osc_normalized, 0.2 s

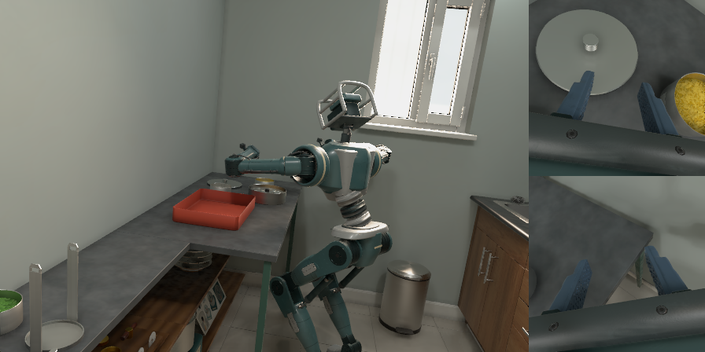R 493 -336 156, 76 -13 -64, -15 -99 2, 64. L 620 80 110, 71 -32 -63, -40 -92 1, 53. Base. Camera -1054 1579 545, 69 -70 -20, -69 -72 10

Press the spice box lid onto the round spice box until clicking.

[0.000, 0.000, 0.000, 0.000, 0.000, 0.000, -0.16, 0.276, -0.003, -0.031, -0.002, 0.010, 0.173, 0.04, 0.000, 0.000, 0.000]
